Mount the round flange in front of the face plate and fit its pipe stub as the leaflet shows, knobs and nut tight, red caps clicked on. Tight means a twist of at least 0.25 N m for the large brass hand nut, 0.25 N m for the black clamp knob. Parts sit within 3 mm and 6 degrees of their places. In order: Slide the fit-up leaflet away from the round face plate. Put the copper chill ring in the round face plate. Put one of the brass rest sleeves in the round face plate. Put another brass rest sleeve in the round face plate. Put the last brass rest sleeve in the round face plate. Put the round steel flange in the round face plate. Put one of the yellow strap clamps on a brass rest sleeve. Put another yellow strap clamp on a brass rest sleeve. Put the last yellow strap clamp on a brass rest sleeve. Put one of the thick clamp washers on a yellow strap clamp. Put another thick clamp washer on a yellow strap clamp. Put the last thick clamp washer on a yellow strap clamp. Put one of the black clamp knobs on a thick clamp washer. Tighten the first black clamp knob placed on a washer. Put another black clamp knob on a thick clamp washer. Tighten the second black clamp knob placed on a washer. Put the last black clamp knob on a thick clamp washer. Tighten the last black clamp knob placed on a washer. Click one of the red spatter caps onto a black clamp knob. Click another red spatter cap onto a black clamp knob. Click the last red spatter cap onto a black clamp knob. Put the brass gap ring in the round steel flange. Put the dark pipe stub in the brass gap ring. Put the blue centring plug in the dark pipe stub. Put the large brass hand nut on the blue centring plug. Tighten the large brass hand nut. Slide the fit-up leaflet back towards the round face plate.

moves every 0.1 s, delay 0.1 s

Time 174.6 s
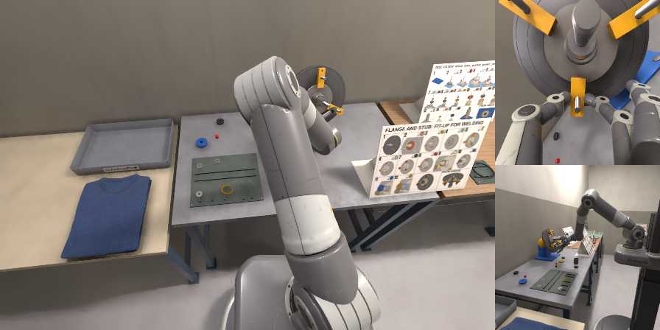C554 R559667439493539592553579470021t500477675i530595676m500521678r470595677e510568335 E500554

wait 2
R500500500t500506498m500489496
Rt500502499m500496499
Rt500499500m500501500
Rt500498500m500502500
Rt500497500m500503500
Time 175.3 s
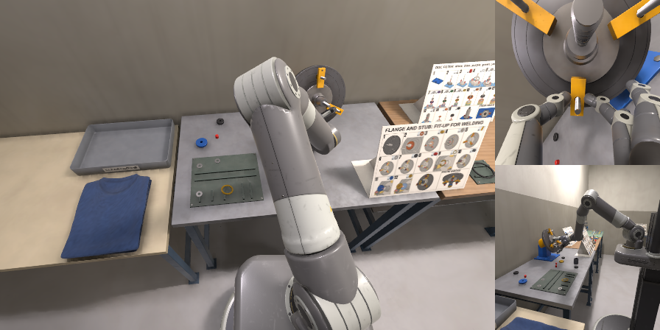C554 R559667439493539592553580470023t500476675i530595676m500522678r470595677e510568335 E500554

Rt500497500
hold
hold
R500500499
R501496492
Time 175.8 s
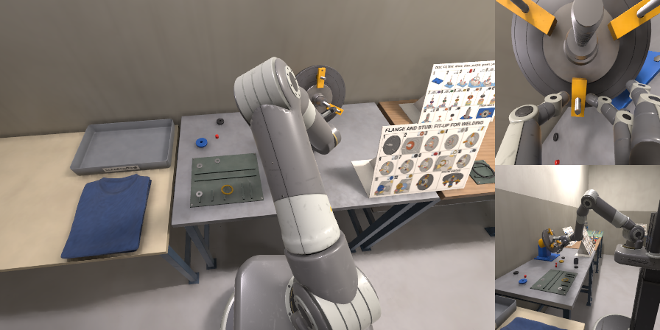C554 R559667439493539592553580470029t500473675i530595676m500525678r470595677e510568335 E500554

R502492483t500499500i500510495m500501500r500510495
R503489475i500517491r500517491
R503487473t500499500i500517490r500522486e500484486
R503488476t500499500i500516489m500501500r500518487e500486487
